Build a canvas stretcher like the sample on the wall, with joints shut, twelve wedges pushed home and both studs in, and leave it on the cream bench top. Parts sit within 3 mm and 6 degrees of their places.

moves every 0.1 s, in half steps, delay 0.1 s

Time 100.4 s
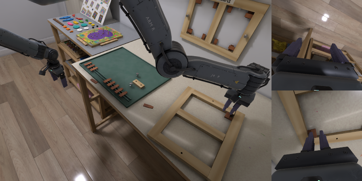C544 R614635365501600500422500562021e531565356 L383677443500600500418500557094e359557384

R418492567498502502500
R412500569498502500500
R410502570500502500500
R408502568500502502500
R407502564500502502500
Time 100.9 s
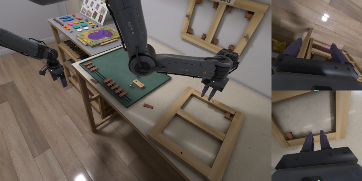C544 R591633384501600500423501564024e510575369 L383676443500600500418500557094e359557384

R407502564
R407502560500502502500
R406502556500504502500e427504509
R406500554e430502501
R406500554500502500500e432498488
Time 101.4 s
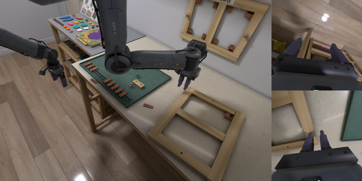C544 R568633399500600500425500566024e487579373 L383677443500600500418500557094e359557384

R404502552
R403502548500502502500
R403500544
R401500545502502500500
R400502541
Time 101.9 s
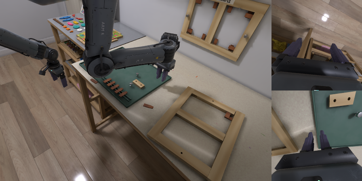C544 R541633413500600499426500567024e470578366 L383676443500600500418500557094e359557384

R400502537500502502500
R402502538500504502500
R400500539e503496461
R397500533e512498464
R397502529500502502500e520498467
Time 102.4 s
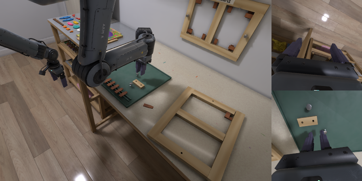C544 R510633425500600500428500569024e467576352 L383677443500600500418500557094e359557384

R397502527e529500474
R394502525500502500500e533502486
R394502523500502500500
R394500523500502502500
R394500519500502502500
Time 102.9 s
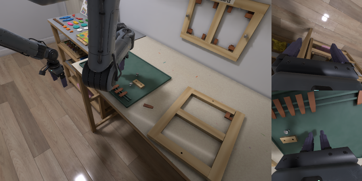C544 R480633432500600500429500570024e476576346 L383676443500600500418500557094e359557384

R391502517500502500500
R391502515500502500500
R395502513
R401502510500502502500
R410500507
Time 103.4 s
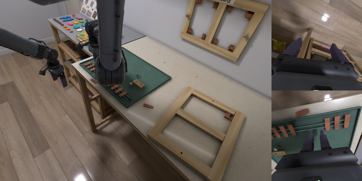C544 R450633437500600500430500572024e482578354 L383676443500600500418500557094e359557384

R438500506500502500500
R470500502
R490500499
hold
hold
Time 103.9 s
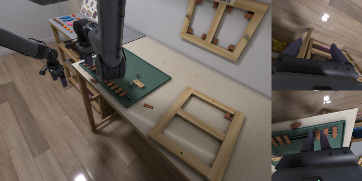C544 R438633438500600500431500573024e481579361 L383676443500600500418500557094e359557384

R500500502
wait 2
R504504503
R507510505
R507522505
R502534502
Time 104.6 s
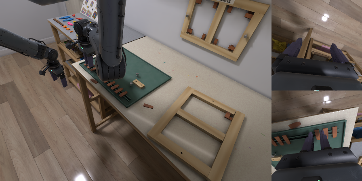C544 R439634438500600500431500573024e482579362 L383676443500600500418500557094e359557384

R500540500
R500538500
R500526500
R500512500
R500504500
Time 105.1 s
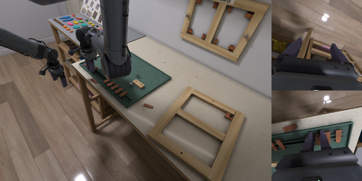C544 R439643439500600500431500573024e486579365 L383676443500600500418500557094e359557384

hold
R500500500500500500493
hold
hold
hold
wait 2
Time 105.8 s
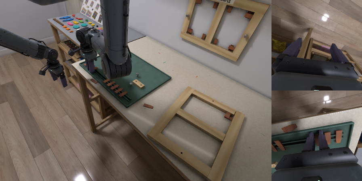C544 R439644439500600500431500573018e486579365 L383676443500600500418500557094e359557384

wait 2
R500488500
R506476497500498500500
R527468493500492500500
R553468487500484500500
R578480482500476500500
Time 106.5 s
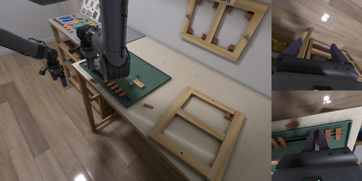C544 R442639438500600500429500571018e485579361 L382676443500600500418500557094e359557384

R596494478500470500500e490494449
R606500475500466500500e486492453
R604500475500466500500e481492458
R604500475500468498500e474492467
R603500473500468498500
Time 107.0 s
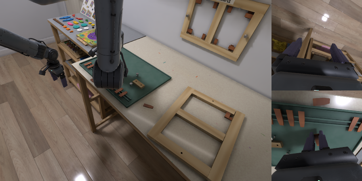C544 R465636433499600500414499551018e481577348 L383676443500600500418500557094e359557384

R603500473500468498500
R603500471500468500500
R603500471500466500500
R601500469500466498500
R603500469500468498500
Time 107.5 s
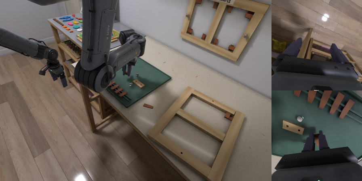C544 R496637423499600500402499518018e470576346 L383676443500600500418500557094e359557384

R603500469500468498500e481502545
R601498469500468498500e492504547
R603498467500468498500e504506550
R603498467500466500500e519506552
R601498467500466500500e533508554
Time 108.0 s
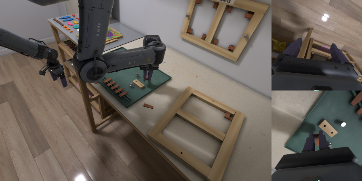C544 R525637413500600500401500487018e465577359 L383676443500600500418500557094e359557384

R601498467500468498500e546508545
R602498465500468498500e557510537
R602498461500468498500
R602498461500468498500
R602498461500466500500e580502510
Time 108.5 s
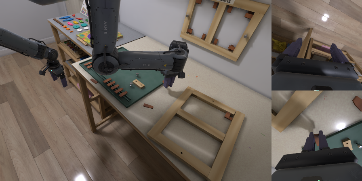C544 R552637402500600500410500456018e478578372 L383676443500600500418500557094e359557384

R602498459500466500500e585498500
R598498458500468498500
R596500458500468498500
R586504461500472498500
R570510467500478498500e567486457
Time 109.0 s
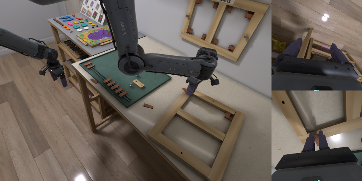C544 R580637390499600500429500430018e502577371 L383676443500600500418500557094e359557384

R540518479500486500500e539488461
R515524492500494500500e520492467
R504516500
hold
hold
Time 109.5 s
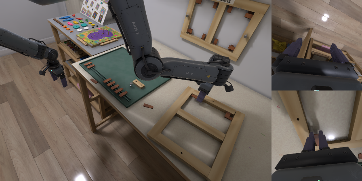C544 R590641385500600500438500422018e514574362 L383677443500600500418500557094e359557384

hold
hold
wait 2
R500504498500502500500
R498510498
R498516500500502500500
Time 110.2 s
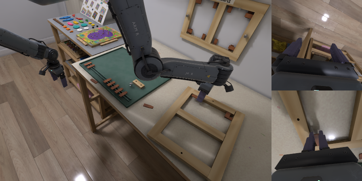C544 R590641385500600500437500422018e513574361 L383676443500600500418500557094e359557384

R500522500
R502520500
R500514500
R496506502
R493502505
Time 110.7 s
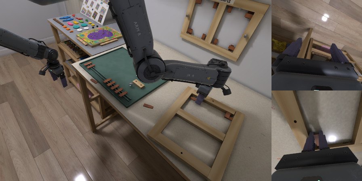C544 R590646385500600500436500423018e514574358 L383676443500600500418500557094e359557384

R487500510
R485500512
R485500512
R487502512
R491502507
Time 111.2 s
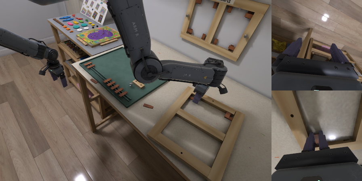C544 R587646388500600500436500423018e512575358 L383676443500600500418500557094e359557384

R495500505500500500503
hold
hold
hold
hold
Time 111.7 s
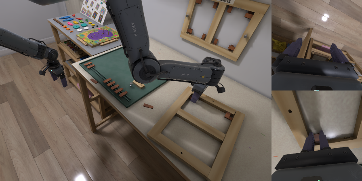C544 R586646389500600500436500423021e510575359 L383676443500600500418500557094e359557384

hold
R500492500
R500480500
R493460507500502500500
R480444515500508500500
R451450528500516500500
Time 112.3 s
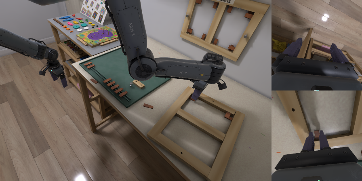C544 R585640390500600500435500424021e509576363 L383677443500600500418500557094e359557384

R425464542498522500503
R409482548498528502500
R403496550500532502500
R401500550500532500500
R401500548500530500500
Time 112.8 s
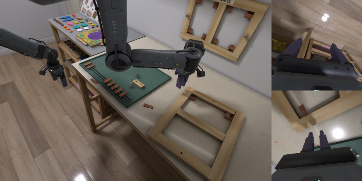C544 R563633402500600500418500442024e487578377 L383676443500600500418500557094e359557384

R401502548500530502500
R401502548500532502500
R403500546500530500500e450494442
R401500545500530500500e464494436
R400502543500532502500e477494442
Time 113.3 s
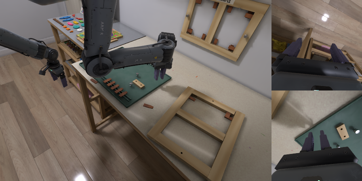C544 R535633415501600500405500469024e469577366 L383676443500600500418500557094e359557384

R403502544502532502500e491494447
R400500543502530500500
R400500541500530500500
R400502539500530502500
R398500539500530502500
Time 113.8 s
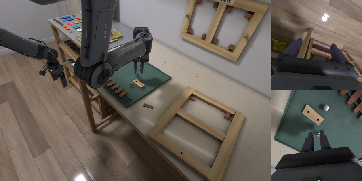C544 R507633427501600500400501498024e469576350 L383677443500600500418500557094e359557384

R398500537500530502500
R398502535502532500500
R399502533502532500500
R399500533500530502500
R397500533500530502500
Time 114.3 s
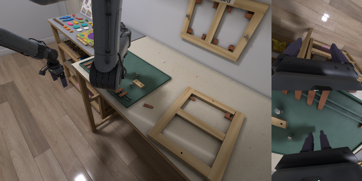C544 R478633437500600500404500528024e480577348 L383677443500600500418500557094e359557384

R397500531500530500500
R397500529500530500500
R395500529500530502500
R395500527500532502500
R394500525500530502500
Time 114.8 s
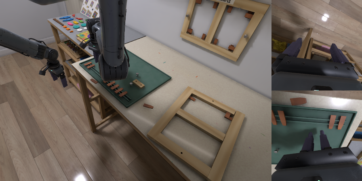C544 R449633445500600500417500555024e484579361 L383676443500600500418500557094e359557384

R402500522502528500500
R414498519502524500500
R443498511500516502500
R470500504500508502500
R490500501500504500500
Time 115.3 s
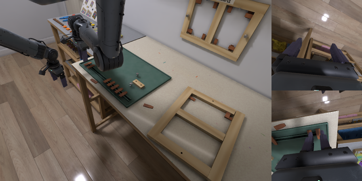C544 R427633450500600500430500572024e478578375 L382676443500600500418500557094e359557384

R498500500
hold
R500500500
hold
R505504505
R509510509
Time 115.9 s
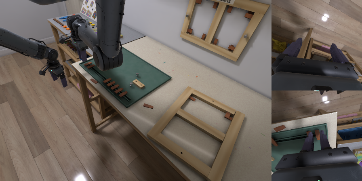C544 R426633450500600500431500573024e477578376 L383676443500600500418500557094e359557384

R507522507
R502534502
R500538500
R500536500
R500526500
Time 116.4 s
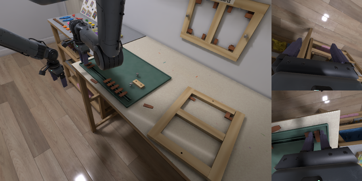C544 R427640452500600500431500573024e478578377 L383676443500600500418500557094e359557384

R500514498
hold
hold
R500500500500500502493
hold
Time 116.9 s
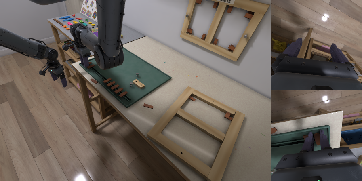C544 R427644452500600500431500573024e478578377 L383676443500600500418500557094e359557384

hold
hold
hold
hold
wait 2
R502488500
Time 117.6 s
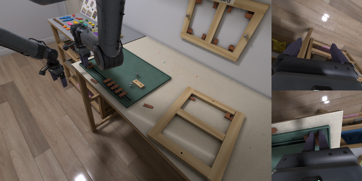C544 R427644452500600500431500573018e478578377 L383676443500600500418500557094e359557384

R508474497
R529468490
R554468481500498498500
R579480470
R596494464500498500500
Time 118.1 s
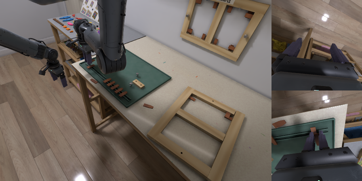C544 R436637449500600501431500572018e481578372 L383676443500600500418500557094e359557384

R604502461500496500500
R604502459
R602502459498498500500
R602502459498498500500e492492436
R602500459500496498500e485490441
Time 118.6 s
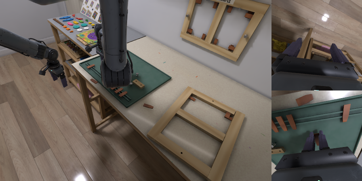C544 R465637437499600500429499570018e487578352 L383676443500600500418500557094e359557384

R604500461e477488448
R602500461500498500500e469486458
R602500459500498500500e460488469
R602500457500498498500e456490483
R602500459500498498500
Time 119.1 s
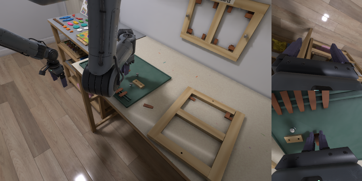C544 R493636425499600500427499568018e478574338 L383677443500600500418500557094e359557384

R602500459500498498500
R602500457500496500500
R602500457
R602500459500498498500
R602498457
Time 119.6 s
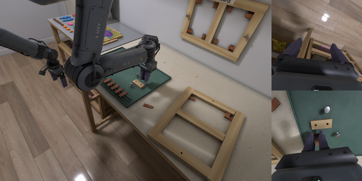C544 R521637413499600500425499566018e464574345 L383676443500600500418500557094e359557384

R602498457500498498500
R600500457500496500500
R602500457
R602498457500498498500
R604498457498498498500
